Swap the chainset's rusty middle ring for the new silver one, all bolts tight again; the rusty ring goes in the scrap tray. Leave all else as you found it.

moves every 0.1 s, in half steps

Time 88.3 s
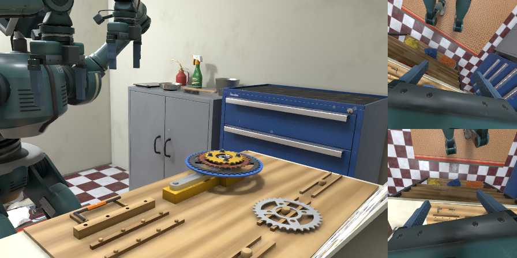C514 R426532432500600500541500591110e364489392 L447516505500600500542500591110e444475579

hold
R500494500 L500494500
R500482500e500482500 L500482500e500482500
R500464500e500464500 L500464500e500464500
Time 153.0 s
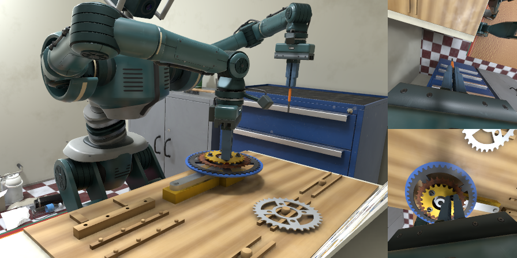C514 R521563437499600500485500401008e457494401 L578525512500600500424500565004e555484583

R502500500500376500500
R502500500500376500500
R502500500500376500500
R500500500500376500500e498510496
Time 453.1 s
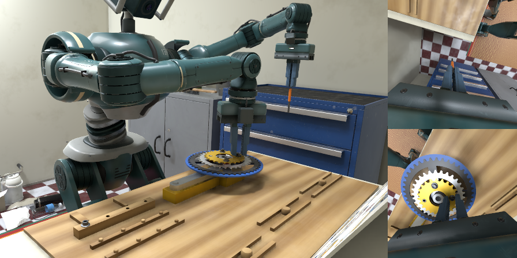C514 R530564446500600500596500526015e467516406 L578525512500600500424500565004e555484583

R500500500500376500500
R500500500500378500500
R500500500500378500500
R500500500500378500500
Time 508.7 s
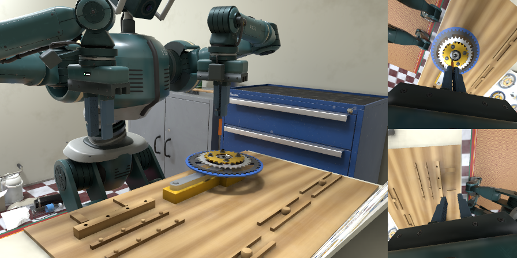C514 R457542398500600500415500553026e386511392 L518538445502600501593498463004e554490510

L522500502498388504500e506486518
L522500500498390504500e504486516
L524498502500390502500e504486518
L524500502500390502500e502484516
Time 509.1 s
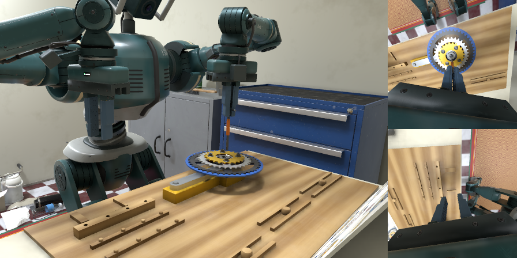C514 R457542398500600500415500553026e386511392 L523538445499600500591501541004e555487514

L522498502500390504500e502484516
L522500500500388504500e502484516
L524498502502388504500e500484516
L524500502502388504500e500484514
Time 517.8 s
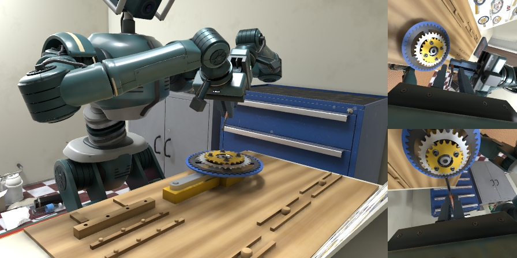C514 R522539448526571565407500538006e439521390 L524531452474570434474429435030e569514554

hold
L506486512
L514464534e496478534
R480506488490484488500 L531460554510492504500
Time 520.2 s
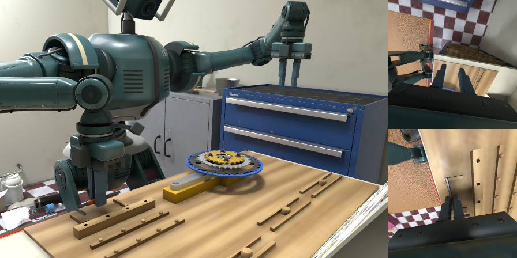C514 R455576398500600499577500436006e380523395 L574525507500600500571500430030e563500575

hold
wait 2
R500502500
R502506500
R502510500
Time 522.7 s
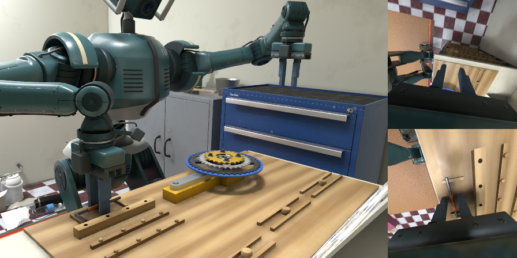C514 R455579398500600499577500436025e381523395 L574525507500600500571500430030e563500575

R500468500
R494444506
R484426516
R476418522
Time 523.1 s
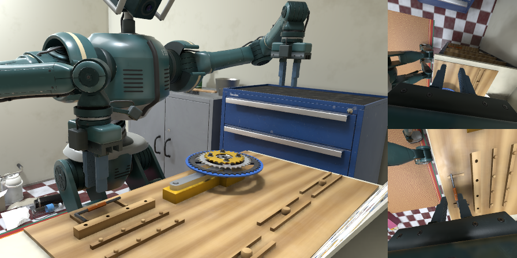C514 R453567400500600499577500436025e379520396 L574525507500600500571500430030e563500575

R474414526
R474414526502500500500
R474414524
R472416524
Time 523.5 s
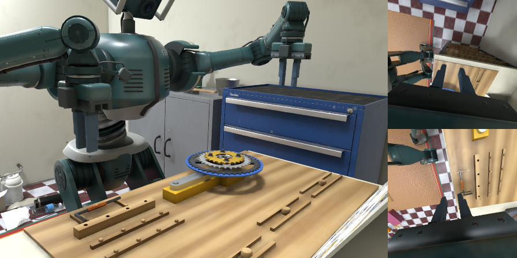C514 R448548405500600500577500436025e377516397 L574525507500600500571500430030e563500575

R472416526
R480434520
R490466510
hold
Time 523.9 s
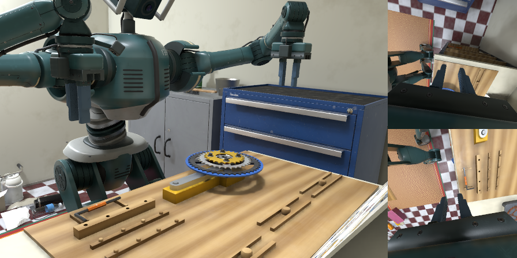C514 R444537409500600500577500436025e377514397 L574525507500600500571500430030e563500575

hold
R500500500500500500500
hold
hold
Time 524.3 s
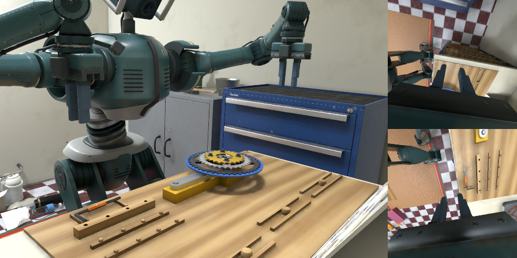C514 R444537409500600500577500436025e377514397 L574525507500600500571500430030e563500575

hold
hold
hold
hold
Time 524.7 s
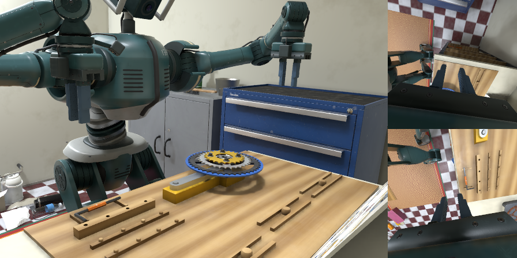C514 R444537409500600500577500436025e377514397 L574525507500600500571500430030e563500575

done
